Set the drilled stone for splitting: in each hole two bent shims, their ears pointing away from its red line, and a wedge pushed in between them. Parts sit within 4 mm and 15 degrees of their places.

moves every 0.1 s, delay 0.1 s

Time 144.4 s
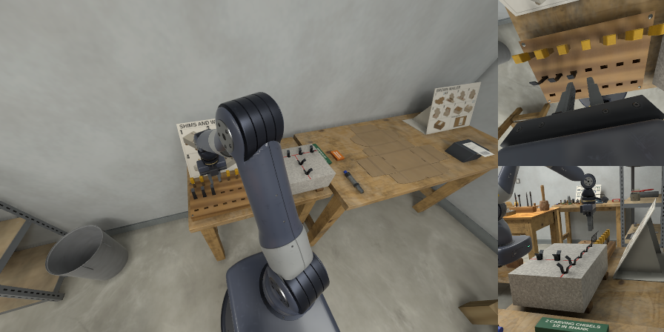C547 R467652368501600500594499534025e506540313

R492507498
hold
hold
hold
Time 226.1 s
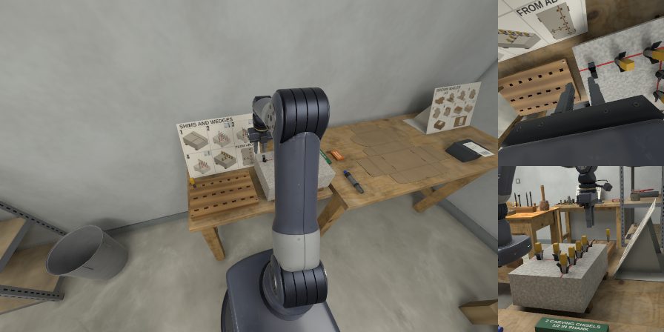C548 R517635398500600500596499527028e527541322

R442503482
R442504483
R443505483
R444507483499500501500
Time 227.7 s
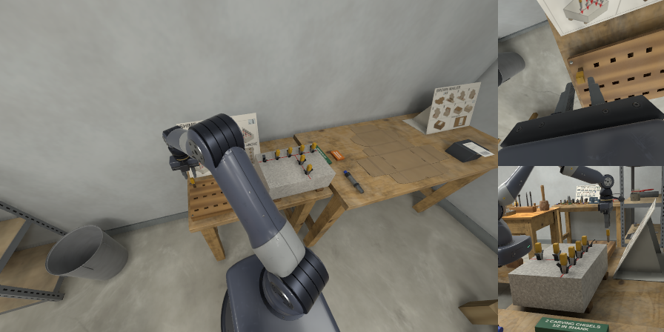C548 R438654376500600500596500527028e489555321

hold
hold
hold
R503499500
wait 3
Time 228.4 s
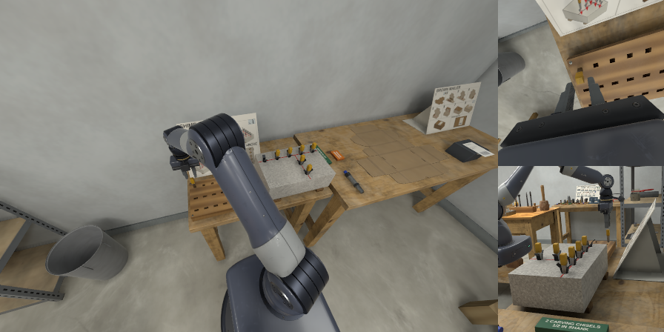C548 R439654376500600500596500527028e489555321

R501509500
R501519500
R501520500
R501514499500500500472
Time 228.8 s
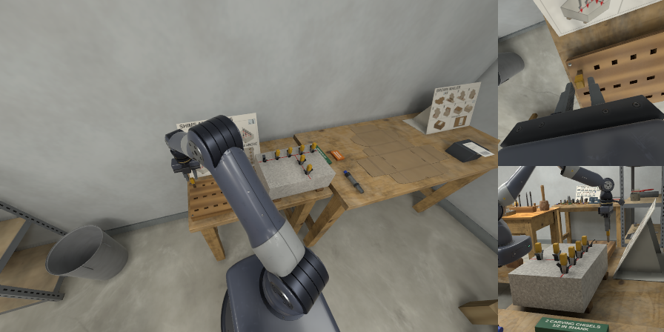C548 R439659376500600500596500527028e488557322

R501507499
hold
hold
R501496500
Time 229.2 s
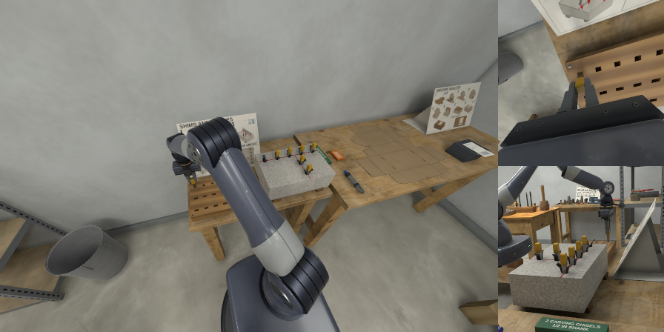C547 R438662376500600500596500527015e487558323

R501479500
R504459500
R514449502
R527449507
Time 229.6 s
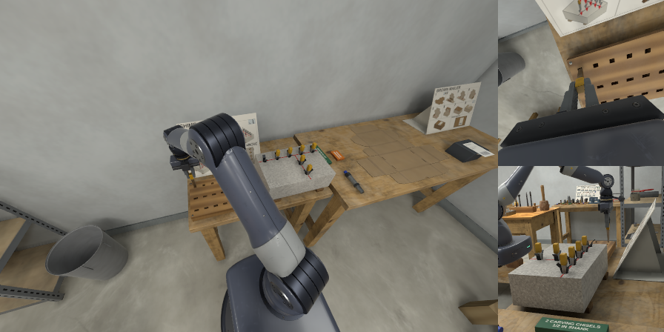C548 R440650377500600500596500527015e490555321

R540457511
R549466513
R555473514
R556478515
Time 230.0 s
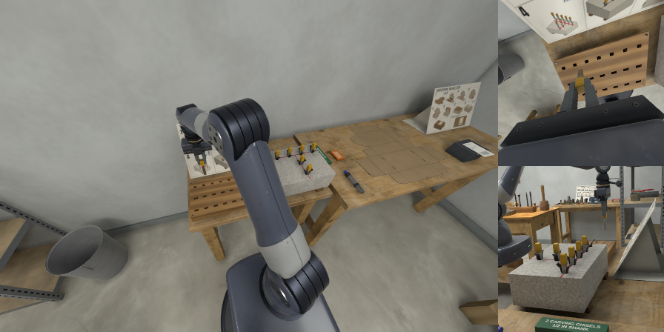C548 R457633382500600500596500527015e501545317

R557483516
R559485516
R560488516
R560490516
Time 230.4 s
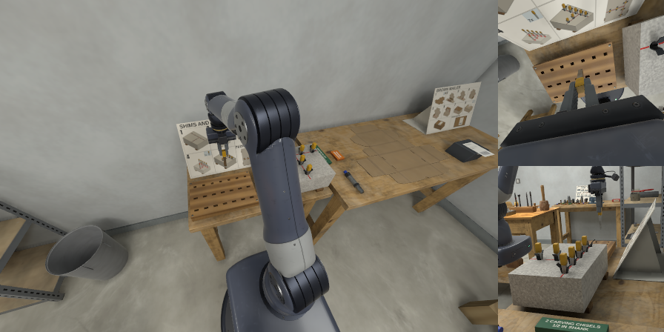C548 R482626389500600499596501527015e514540316

R560492516
R559493516
R560496517
R558498516
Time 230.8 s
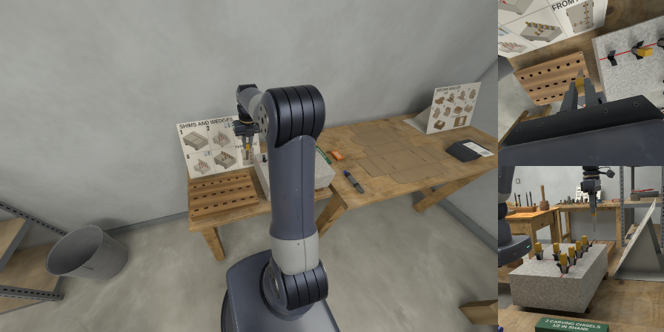C548 R508623396500600499596501527015e524538317

R548499513
R535500509501500499500
R519502505
hold
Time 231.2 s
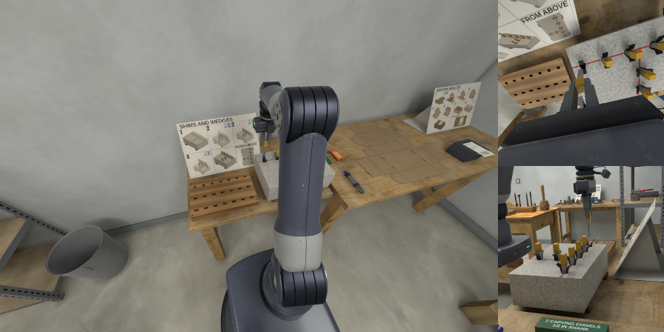C548 R527624401500600500596500527015e531539320

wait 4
R501499499
hold
R500499498
hold
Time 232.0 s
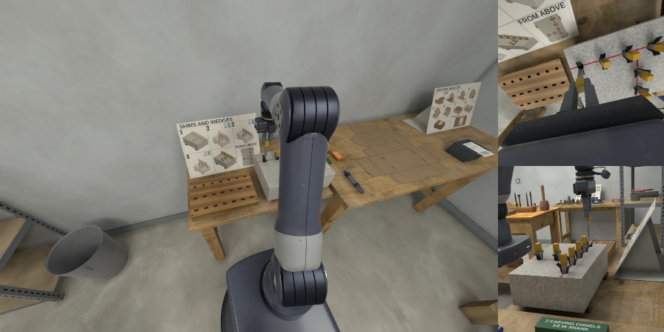C548 R527624401500600500596500527015e532540321

R500499499
hold
hold
R500511499
R500524499501500500500
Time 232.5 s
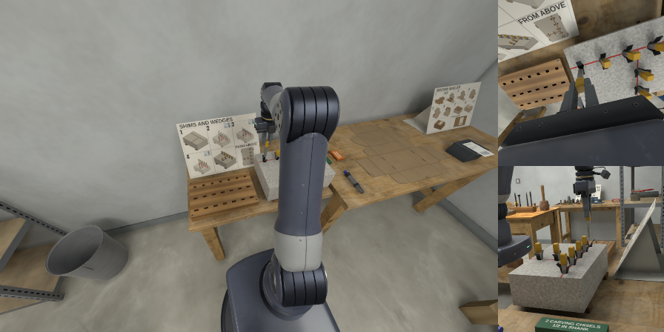C548 R527624401500600500596500527015e532540321

R500530499
R500529499
R500527500
R500522500
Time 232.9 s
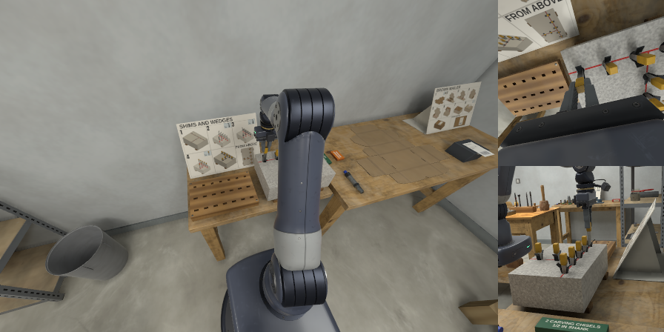C548 R527636401501600500596499527015e531542324

R501517499
R501512499
R501506499
hold
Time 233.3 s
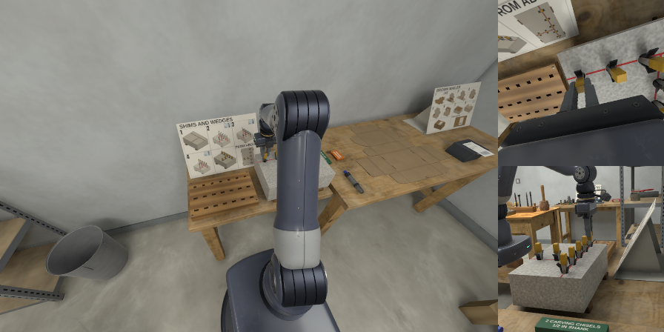C547 R527643402500600501596499527015e531544327

R501505498
hold
hold
R501502498
R501499498
R501498498
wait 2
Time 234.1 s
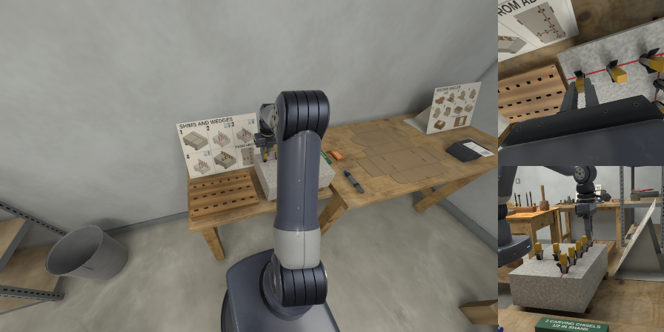C548 R527643401500600501596500527015e531544326

R501498498500500500513
hold
hold
hold
R500491500
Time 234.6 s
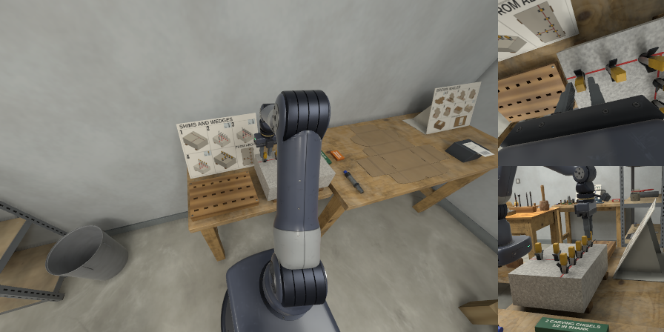C548 R527643401500600501596500527028e531544326

R500476499
R500459497499500500540
R501444494499500500540
R504438488500500500537
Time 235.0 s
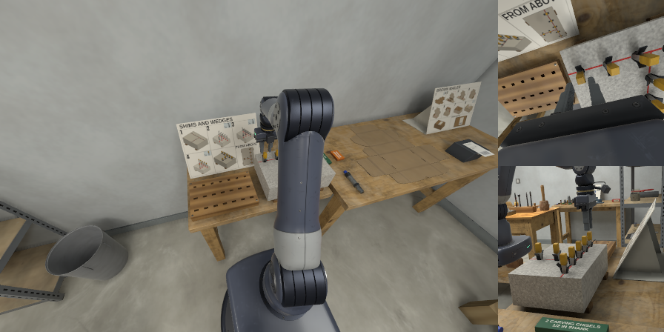C548 R527634401500600500596500527033e531541323

R507438479
R508451472
R508470469
R507486475
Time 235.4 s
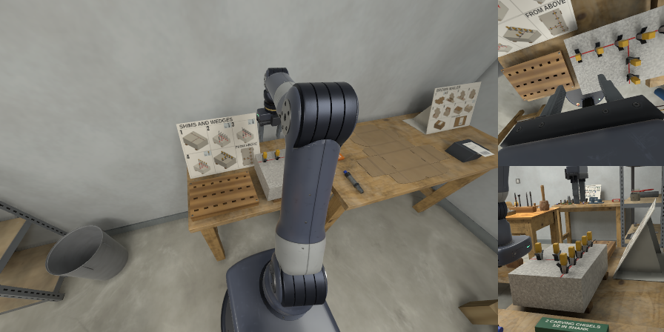C547 R529609393500600500596500527069e533534310

R504496488
hold
hold
hold
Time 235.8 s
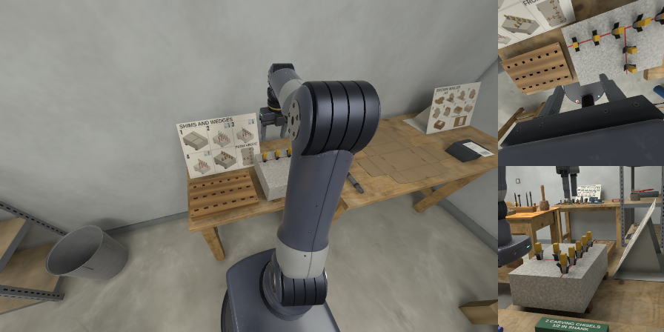C547 R531605387500600500596500527070e534531303

hold
hold
R500499500
hold
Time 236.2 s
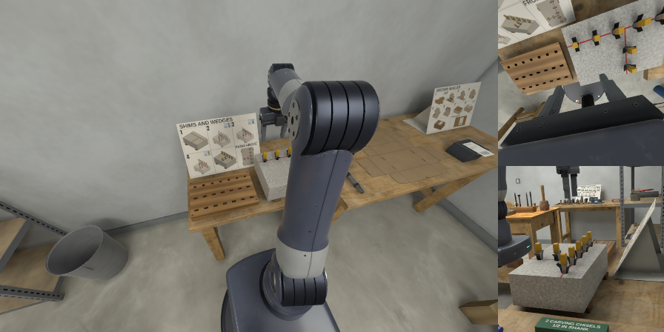C547 R531605387500600500596500527070e534531304

hold
hold
hold
hold
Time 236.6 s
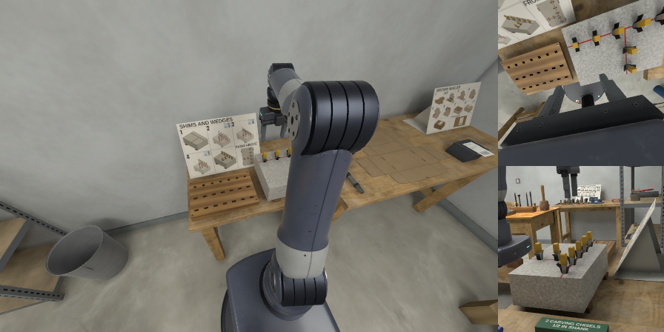C547 R531605387500600500596500527070e534531304

done
